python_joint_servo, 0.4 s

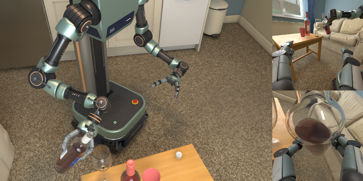R joints -25 39 114 -29 -99 154, 310 -587 636, 5 -91 -42, -80 -29 53, 66, tips 0 -43 145, 12 40 147, -12 41 147. L joints 1 2 71 94 -88 -18, 410 22 585, 5 -100 1, -100 -5 0, 126, tips 0 75 145, 12 -74 147, -12 -74 147. Torso joints 479. Camera 840 -930 1543, -40 61 -68, 83 56 2
right.servo_j([-0.436, 0.676, 1.998, -0.511, -1.721, 2.689])
right.gripper.move(0.066)
right.move_thumb(0.000, -0.043, 0.145)
right.move_index(0.012, 0.040, 0.147)
right.move_middle(-0.012, 0.041, 0.147)
left.servo_j([0.022, 0.042, 1.238, 1.632, -1.542, -0.311])
left.gripper.move(0.126)
left.move_thumb(0.000, 0.075, 0.145)
left.move_index(0.012, -0.074, 0.147)
left.move_middle(-0.012, -0.074, 0.147)
torso.move(0.479)

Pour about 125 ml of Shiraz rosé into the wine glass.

right.servo_j([-0.371, 0.674, 1.862, -0.624, -1.790, 2.485])
right.gripper.move(0.051)
right.move_thumb(0.000, -0.015, 0.139)
right.move_index(0.012, 0.020, 0.143)
right.move_middle(-0.012, 0.021, 0.143)
left.servo_j([0.022, 0.043, 1.236, 1.635, -1.543, -0.314])
